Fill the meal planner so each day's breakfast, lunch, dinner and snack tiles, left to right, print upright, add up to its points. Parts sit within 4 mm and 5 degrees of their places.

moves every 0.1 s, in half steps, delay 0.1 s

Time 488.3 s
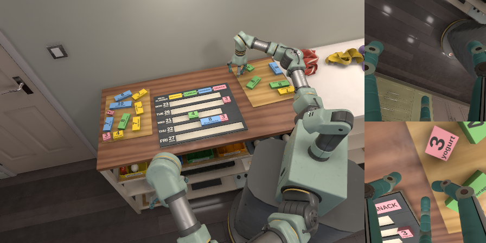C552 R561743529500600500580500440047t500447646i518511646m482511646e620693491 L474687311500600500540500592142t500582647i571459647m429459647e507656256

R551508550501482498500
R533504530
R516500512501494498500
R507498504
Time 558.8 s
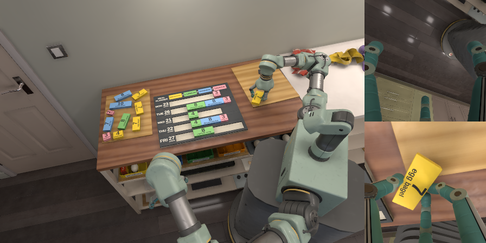C552 R583740470503600499592497461032t500452647i510507646m491507646e647699486 L474687311500600500540500592142t500582647i571459647m429459647e507656256

R377496448500430500500
R379496449500430500500
R377496448500430500500e347488497
R378498451500430500500
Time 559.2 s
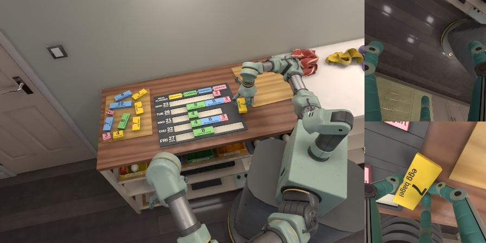C552 R559741461504600500600496506032t500452647i510507646m491507646e616704491 L474687311500600500540500592142t500582647i571459647m429459647e508656256

R378496451501430498500
R378496451500430500500
R379496449502430501500
R379498449502430501500
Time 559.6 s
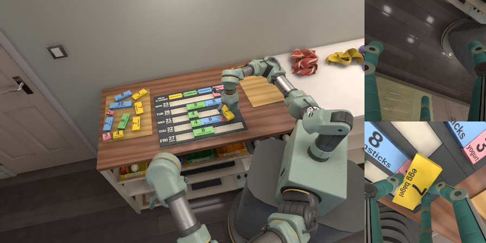C552 R535740452505600502586494550032t500452647i510507646m491507646e589700487 L473687311500600500540500592142t500582647i571459647m429459647e508656256

R378498451502430501500
R378498451500430500500
R379498452502428501500
R380502450502428501500e400482422
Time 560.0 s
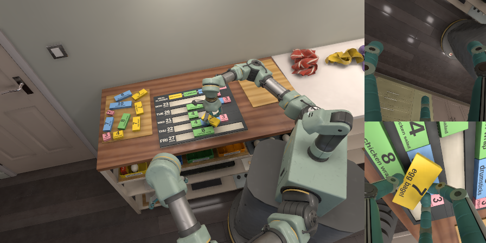C552 R511741442504600505555493583032t500452647i510507646m491507646e567695476 L473687311500600500540500592142t500582647i571459647m429459647e508656256

R379504452502430501500e406490416
R384508452502432501500
R394508458501438503500
R412510464501446503500
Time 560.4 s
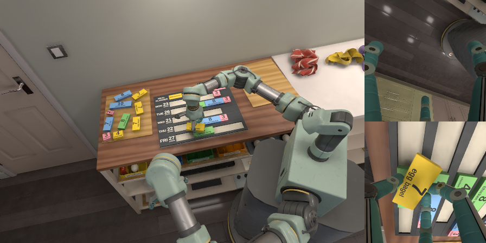C552 R488742433502600508512492599032t500452647i510507646m491507646e549691461 L473687311500600500540500592142t500582647i571459647m429459647e508656256

R437506476501462503500
R462504486501476503500
R484500495499488502500
hold
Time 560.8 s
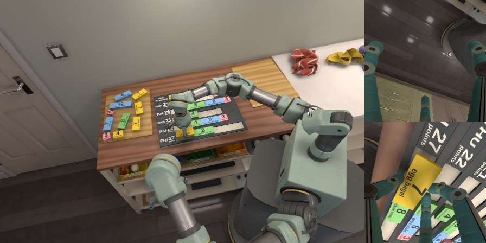C552 R474743427499600508484492598032t500452647i510507646m491507646e540690449 L473687311500600500540500592142t500582647i571459647m429459647e508656256

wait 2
R503498499
hold
R503502499496500502500
R503508502492498505500
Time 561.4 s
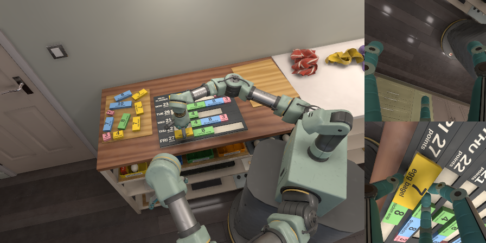C552 R473744427499600508482492598032t500452647i510507646m491507646e540691448 L473687311500600500540500592142t500582647i571459647m429459647e508656256

R503512502491498504500
R503514502493498503500
R504512500
R508508502
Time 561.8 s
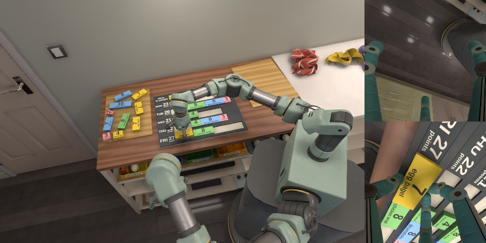C552 R473746427497600503481496598032t500452647i510507646m491507646e541693451 L473687311500600500540500592142t500582647i571459647m429459647e508656256

R509502501
R506502501
R504504500
R503508502
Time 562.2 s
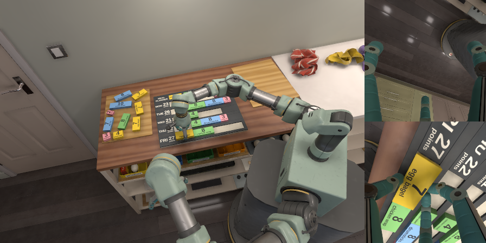C552 R474748427496600503481496598032t500452647i510507646m491507646e541695452 L473687311500600500540500592142t500582647i571459647m429459647e508656256

R503508499
R505504496
R503502495498500499500
R503502499494500499500
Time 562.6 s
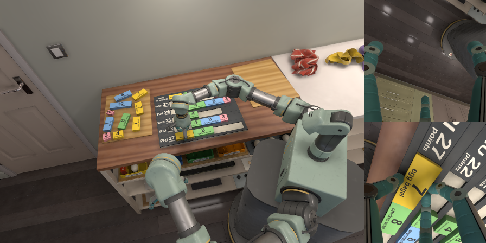C552 R474750427497600503481496598032t500452647i510507646m491507646e541696452 L473687311500600500540500592142t500582647i571459647m429459647e508656256

R502502501491500499500
R501502503491500499500t500500499i500498500m498498501
Ri499497500m496497502
R502500501t500501499i499495500m495495502
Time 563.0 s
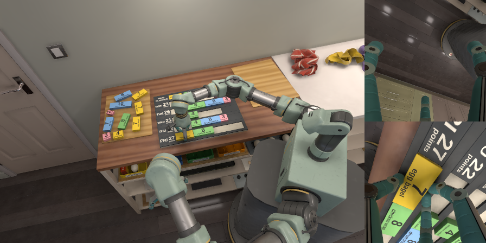C552 R474750427497600499481501598032t500452647i511508647m491508646e542697452 L473687311500600500540500592142t500582647i571459647m429459647e508656256

Rt500504499i498493499m496493501
Rt500506500i498492499m497492501
Rt500509500i498491498m497492500
Rt500502500i506499499m490499500
Rt500499499i509501499
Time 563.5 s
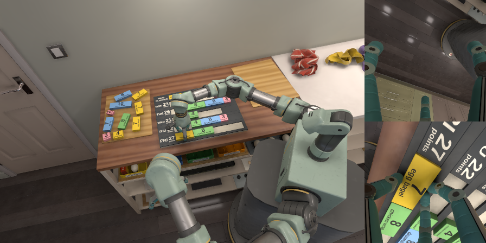C552 R473750427497600498481501598033t500451647i510506648m489506648e541697452 L473687311500600500540500592142t500582647i571459647m429459647e508656256

Rt500495499m491500499
Rt500493499i508502499m492501499
Ri509505500m492504499
Rt500499500i507507501m493507501
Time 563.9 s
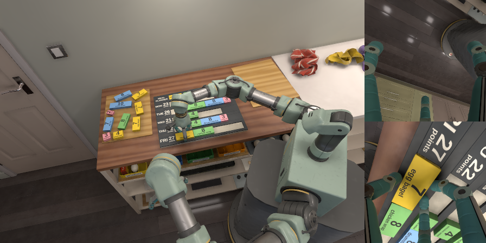C552 R473751427498600498481501598045t500447646i517508647m482507647e541697452 L473687311500600500540500592142t500582647i571459647m429459647e508656256

Rt500502500i502505502m497508502
Rt500503501i496500501m503503502
Ri494497500m509499501
Rm508498501
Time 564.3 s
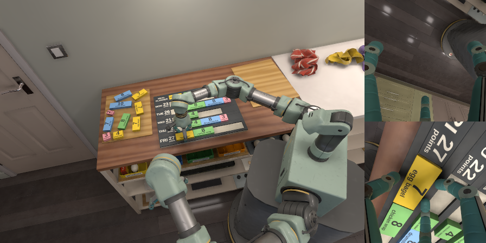C552 R474750427498600498481501598055t500446646i522514648m478513647e541697452 L473687310500600500540500592142t500582647i571459647m429459647e508656256

Ri497498500m508498501
Rm508495500
Rm506495499
Rm502495498
